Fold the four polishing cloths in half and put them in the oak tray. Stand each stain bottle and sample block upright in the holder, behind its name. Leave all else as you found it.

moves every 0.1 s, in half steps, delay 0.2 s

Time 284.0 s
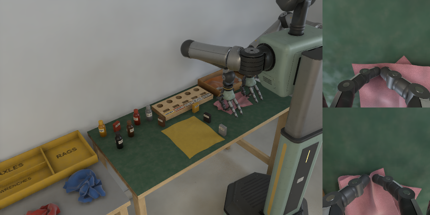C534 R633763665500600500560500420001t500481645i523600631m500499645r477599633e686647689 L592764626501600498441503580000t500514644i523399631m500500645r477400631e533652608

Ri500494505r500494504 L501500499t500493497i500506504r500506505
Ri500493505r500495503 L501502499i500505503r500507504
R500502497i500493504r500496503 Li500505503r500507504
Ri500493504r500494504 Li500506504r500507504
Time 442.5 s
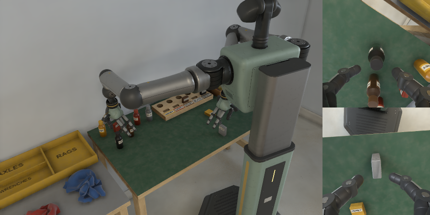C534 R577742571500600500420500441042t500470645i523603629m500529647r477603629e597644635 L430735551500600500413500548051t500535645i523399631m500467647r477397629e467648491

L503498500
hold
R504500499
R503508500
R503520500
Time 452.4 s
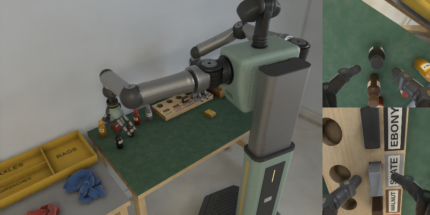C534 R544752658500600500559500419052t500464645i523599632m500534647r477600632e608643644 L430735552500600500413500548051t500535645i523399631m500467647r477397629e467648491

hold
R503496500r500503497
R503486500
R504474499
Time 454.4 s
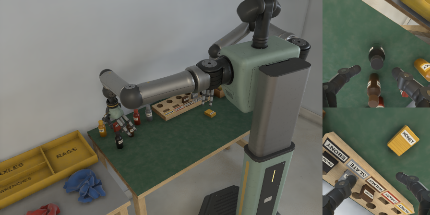C534 R559739632484597519490518402066t500457645i523602629m500540647r477600631e626636652 L430735551500600500413500548051t500535645i523399631m500467647r477397629e467648491

R524516459503532520500
R526514458503532520500
R524514459503532520500e466518488
R523516458503530520500e452512480
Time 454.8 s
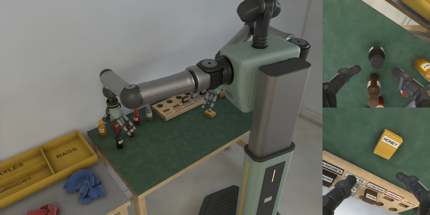C534 R564742623475593526464516408066t500457645i523602629m500540647r477600631e626641653 L430735552500600500413500548051t500535645i523399631m500467647r477397629e467648491

R523516458503532520500e428500467
R524518459503532520500e409488450
R522526465501530518500e410498445
R517532472501526518500e427524448
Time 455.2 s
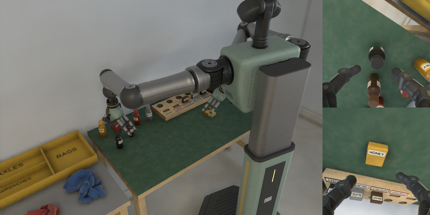C534 R568746615468588535442511419066t500457645i523602629m500540647r477600631e616644648 L430735552500600500413500548051t500535645i523399631m500467647r477397629e467648491

R513534482500522517500e452540463
R509534489500518514500
R507526493500512508500
R506516494500506506500
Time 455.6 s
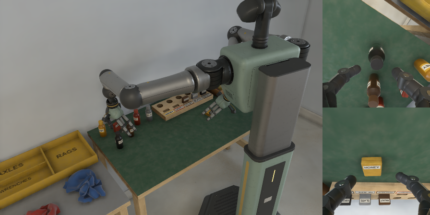C534 R571753610464583542427503431066t500457645i523602629m500540647r477600631e600647638 L430735551500600500412500548051t500535645i523399631m500467647r477397629e467648491

hold
hold
R501498499
R503500500
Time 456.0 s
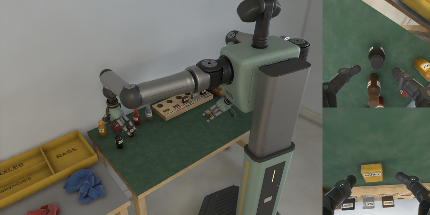C534 R571756610463582543424500434066t500457645i523602629m500540647r477600631e597652635 L430735552500600500413500548051t500535645i523399631m500467647r477397629e467648491

R503504503
R503506506
R501506507500502500500
R501506507
R503508506
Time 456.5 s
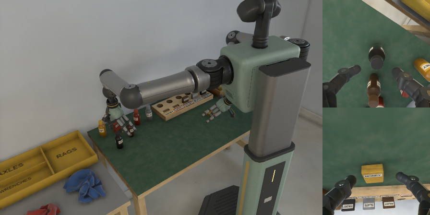C534 R571757611463582543424500435066t500457645i523602629m500540647r477600631e598653636 L430735551500600500413500548051t500535645i523399631m500467647r477397629e467648491

R501508504
R500506506
R501506507
R501508507501500501500
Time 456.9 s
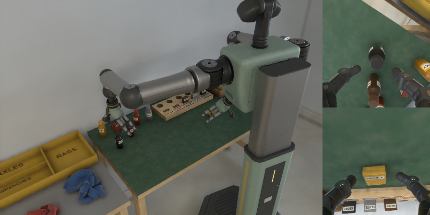C534 R571759612463582544424500435066t500457645i523602629m500540647r477600631e600654637 L430735552500600500413500548051t500535645i523399631m500467647r477397629e467648491

R500508503e510514510
R500508503e514514511
R500508506e515512510
R497508506e515512510
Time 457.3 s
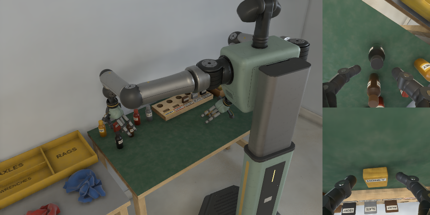C534 R570761614463582544424500435066t500457645i523602629m500540647r477600631e601655639 L430735551500600500413500548051t500535645i523399631m500467647r477397629e467648491

R497508503e515512513
R500506503e514510509
R500504503
R500502500
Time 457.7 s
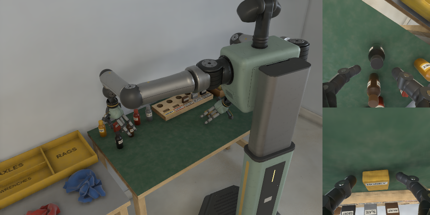C534 R570763615463582544424500435066t500457645i523602629m500540647r477600631e605658641 L430735552500600500413500548051t500535645i523399631m500467647r477397629e467648491

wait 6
R503498497
hold
hold
hold
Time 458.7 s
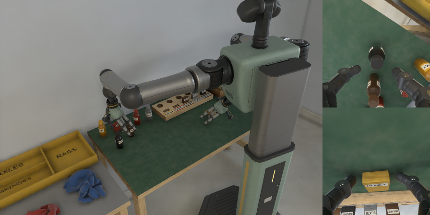C534 R569764615463582544424500435066t500457645i523602629m500540647r477600631e606659641 L430735552500600500413500548051t500535645i523399631m500467647r477397629e467648491

Rt500504500m500497500r500502498
Rt500507500m500493500
Rt500510500m500490500
Rt500512500m500488500
Rt500503500i500500501m500496499
Rt500508499i500498502m500488497r500501499
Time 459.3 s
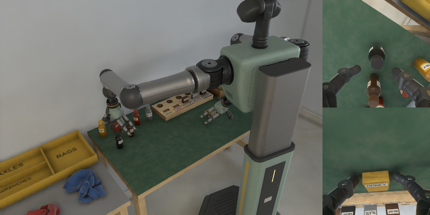C534 R569764615463582544424500435052t500464645i523602629m500533647r477599632e606659641 L430735552500600500413500548051t500535645i523399631m500467647r477397629e467648491

Rt500501500i500501500m500498500r500503497
hold
Rt500507499i500498502m500491499r500502498
Rt500513497i500494505m500481494r500499501
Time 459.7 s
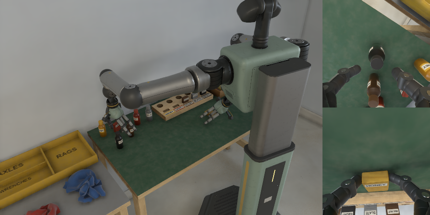C534 R569764615463582544424500435043t500468645i523602629m500528646r477599633e606659641 L430735552500600500413500548051t500535645i523399631m500467647r477397629e467648491

Rt500515496m500478492r500496503
Rt500515496i500494505m500479493r500494504
Rt500517496i500494505m500478493r500494504
Ri500494505r500493504
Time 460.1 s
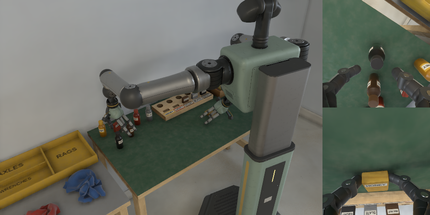C534 R569764615463582544424500435040t500469645i523597634m500526646r477595635e606659641 L430735552500600500413500548051t500535645i523399631m500467647r477397629e467648491

Ri500493505r500493504
Rt500516496i500495503r500493504
Ri500496503r500493504
Ri500496503r500493504
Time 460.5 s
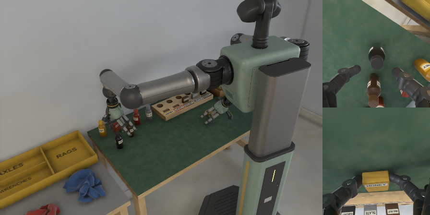C534 R569764615463582544424500435039t500470645i523592638m500527646r477587640e606659641 L430735551500600500413500548051t500535645i523399631m500467647r477397629e467648491

Ri500495503r500494503
Ri500497502
R503498500
R503490500i500496503r500498501
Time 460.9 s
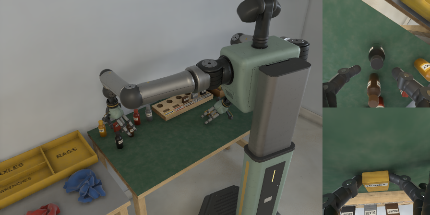C534 R569764615462582543424500435039t500470645i523591638m500527646r477580644e606659641 L430735551500600500413500548051t500535645i523399631m500467647r477397629e467648491

R501478499
R500464500501498499500
R500456500503496497500i500500499
R500460500507488493500
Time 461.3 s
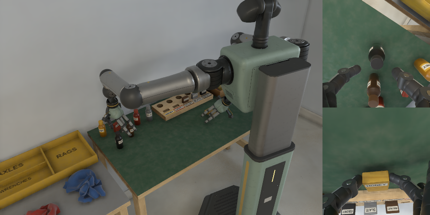C534 R569760615463582544424500435039t500470645i523588641m500527646r477578645e606658642 L430735552500600500413500548051t500535645i523399631m500467647r477397629e467648491

R497468500511478489500e489464497
R494470503511474486500e493460496 Le501500504
R493474504511474486500
R493476504513472485500
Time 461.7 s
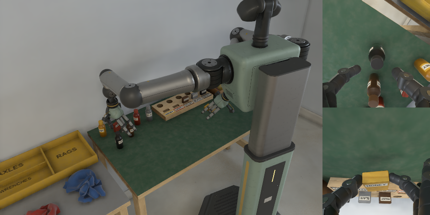C534 R568752615463582544433509427039t500470645i523584643m500527646r477577646e604650641 L430734551500600500413500548051t500535645i523399631m500467647r477397629e467647491

R489474506514472486500
R487478504513474487500
R486480506513474487500
R483482505513474485500
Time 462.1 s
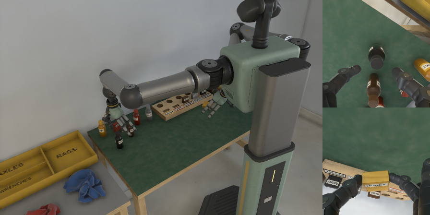C534 R566747617463582544451523416039t500470645i523584643m500527646r477577646e603643641 L430735552500600500413500548051t500535645i523399631m500467647r477397629e467648491

R483484505513474485500
R480486505511472486500
R477486505513472487500
R477488505513474487500
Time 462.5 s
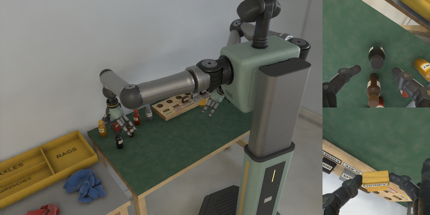C534 R562744618464582544472536411039t500470645i523584643m500527646r477577646e603639640 L430735551500600500413500548051t500535645i523399631m500467647r477397629e467648491

R474488505511474486500
R472490505511474486500
R472492505513474487500
R470492504513472487500
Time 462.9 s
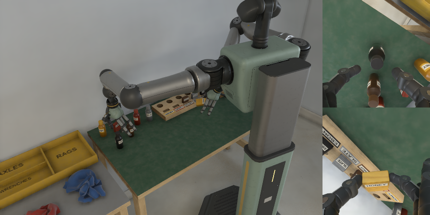C534 R556741620464582544495546411039t500470645i523584643m500527646r477577646e603635639 L430735551500600500413500548051t500535645i523399631m500467647r477397629e467648491

R469492505514472486500
R469494505513474485500e489502491
R467496504511474486500e497512500
R466496502513474487500e494510497
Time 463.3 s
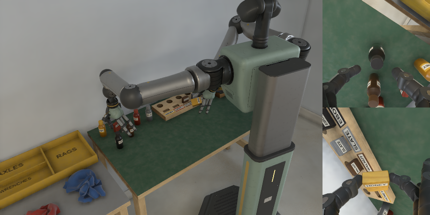C534 R549740621464582545519554418039t500470645i523584643m500527646r477577646e601632637 L430735552500600500413500548051t500535645i523399631m500467647r477397629e467648491

R465496504514472486500e487506490
R465496504514472486500e489508491
R463498502513474487500e494516497
R465500501511474486500e487518493
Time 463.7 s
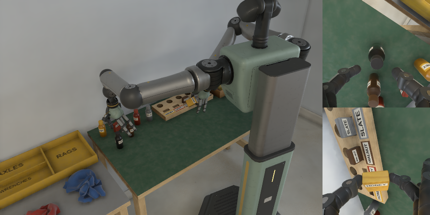C534 R540740622464582545541558429039t500470645i523584643m500527646r477577646e599634636 L430735552500600500413500548051t500535645i523399631m500467647r477397629e467648491

R463500502513472485500e486520491
R462498501514472486500e490522493
R463498502513474487500e483518489
R463496502514474489500e482516487
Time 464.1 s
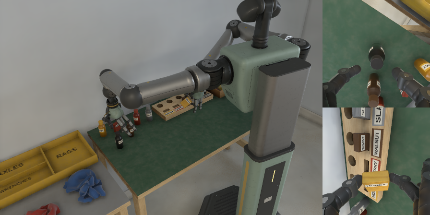C534 R532740623464582546561557445039t500470645i523584643m500527646r477577646e597637635 L430735551500600500413500548051t500535645i523399631m500467647r477397629e467648491

R463498500516474487500e485524487
R465500501514474486500e486526489
R465500501514474486500e489528489
R465500501516474487500e486530489
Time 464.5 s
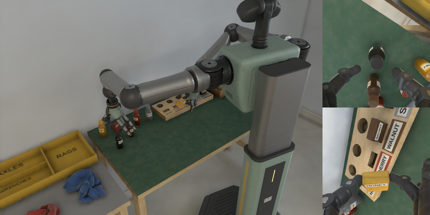C534 R523740623464580547576555465039t500470645i523584643m500527646r477577646e594642632 L430735551500600500413500548051t500535645i523399631m500467647r477397629e467648491

R466502500516474487500e483524486
R469502500516474487500e487524484
R469502500517474489500e487524484
R470504498517476489500e485524481
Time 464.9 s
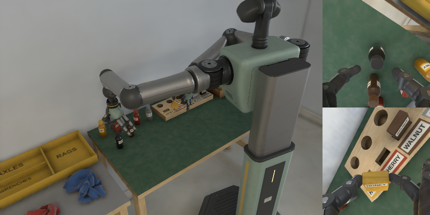C534 R515741624463579549587548487039t500470645i523584643m500527646r477577646e591647630 L430735552500600500413500548051t500535645i523399631m500467647r477397629e467649491

R472504497519476487500e487536481
R473504498519476487500e494550486
R477504500520476489500e500554489
R477504500521476490500e502552490
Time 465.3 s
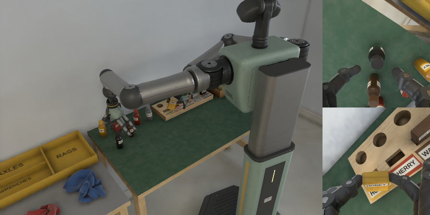C534 R507742624462577552591539510039t500470645i523584643m500527646r477577646e589653626 L430735551500600500413500548051t500535645i523399631m500467647r477397629e467648491

R480502500521478490500e502550487
R484502498521480490500e502544487
R492502497517484492500e504538490
Re513544496
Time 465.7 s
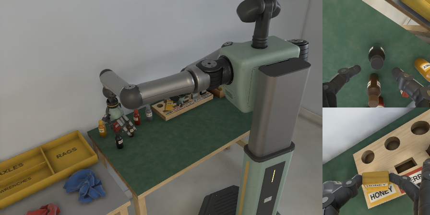C534 R502743624459572556591528531039t500470645i523584643m500527646r477577646e589664624 L430735552500600500413500548051t500535645i523399631m500467647r477397629e467648491

Re524558502
Re530566499
R504498501501500501500e533566496
Re528560492
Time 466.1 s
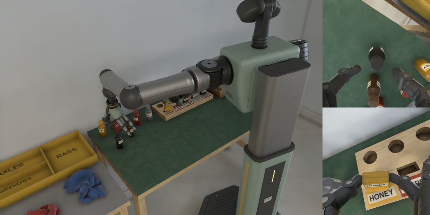C534 R501743624458570557590524537039t500470645i523584643m500527646r477577646e592675624 L430735551500600500413500548051t500535645i523399631m500467647r477397629e467648491

R504498499e528552489
R503496497500500500500e535564488
Re530552488
R504498499501500501500e523534492
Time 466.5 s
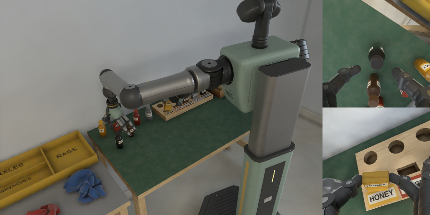C534 R501743624458570557590523537039t500470645i523584643m500527646r477577646e599687623 L430735551500600500413500548051t500535645i523399631m500467647r477397629e467648491

Re523530495
Re520524495
R499500499511490497500
R490500498524480490500
